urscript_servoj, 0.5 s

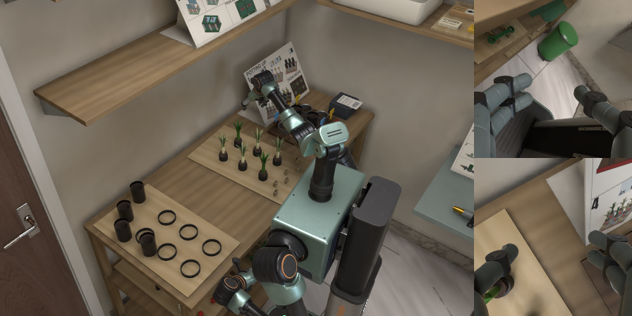R joints 55 41 55 18 -88 98, 637 -653 163, 36 -29 -89, -57 -82 4, 75, tips 0 -47 146, 12 45 146, -12 45 147. L joints -35 6 138 64 -97 55, 207 51 14, -8 -84 -53, -73 -31 60, 44, tips 0 31 145, 12 -30 147, -12 -30 147. Torso joints 609. Base. Camera -204 896 1409, 38 -64 -67, -86 -52 0
servoj([0.9612, 0.7159, 0.9554, 0.3128, -1.5356, 1.7157]) # right
rq_move(104) # right
set_thumb([0.000, -0.047, 0.146]) # right
set_index([0.012, 0.045, 0.146]) # right
set_middle([-0.012, 0.045, 0.147]) # right
servoj([-0.6168, 0.1078, 2.4048, 1.1119, -1.6906, 0.9675]) # left
rq_move(166) # left
set_thumb([0.000, 0.031, 0.145]) # left
set_index([0.012, -0.030, 0.147]) # left
set_middle([-0.012, -0.030, 0.147]) # left
set_torso([0.609])
set_base([0.000, 0.000, 0.0000])

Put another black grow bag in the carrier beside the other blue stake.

servoj([1.0299, 0.4914, 0.9650, 0.1679, -1.5618, 1.7131]) # right
set_middle([-0.012, 0.046, 0.147]) # right
servoj([-0.6179, 0.1073, 2.4055, 1.1115, -1.6904, 0.9665]) # left
rq_move(165) # left
set_thumb([0.000, 0.031, 0.146]) # left
set_index([0.012, -0.031, 0.147]) # left
set_middle([-0.012, -0.031, 0.147]) # left
